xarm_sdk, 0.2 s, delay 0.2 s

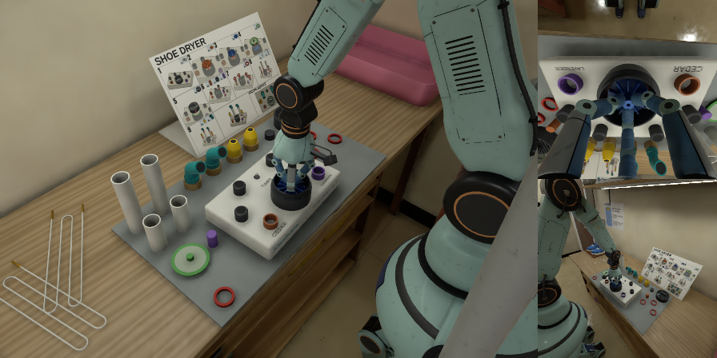R 362 -13 113, 1 -1 -100, 48 88 0, 10, tips 0 -12 146, 13 7 146, -11 7 146. Base. Camera 2 531 756, 44 -56 -70, -78 -62 1
arm.set_servo_cartesian([362.3, -13.0, 112.8, -179.8, 0.7, 151.2])
arm.set_gripper_position(61)
arm.move_thumb(0.0, -11.8, 146.1)
arm.move_index(12.7, 7.1, 145.9)
arm.move_middle(-10.9, 7.1, 146.1)
base.move(0.0, 0.0, 0.0)

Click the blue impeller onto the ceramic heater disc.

arm.set_servo_cartesian([362.2, -13.0, 114.6, -179.8, 0.7, 151.2])
arm.set_gripper_position(0)
arm.move_thumb(0.0, -10.8, 145.7)
arm.move_index(11.4, 6.6, 145.1)
arm.move_middle(-10.3, 6.1, 145.2)
